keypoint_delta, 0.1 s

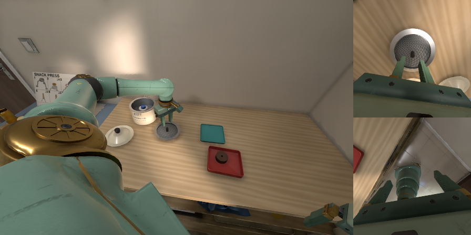R 348 388 26, 0 100 0, 67 0 -74, 110. L -53 504 524, -1 100 0, -79 -1 -61, 35. Base. Head 48 42. Camera 577, 0 67 74, 100 0 0

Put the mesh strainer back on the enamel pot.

L500519498 B500500500 E499500
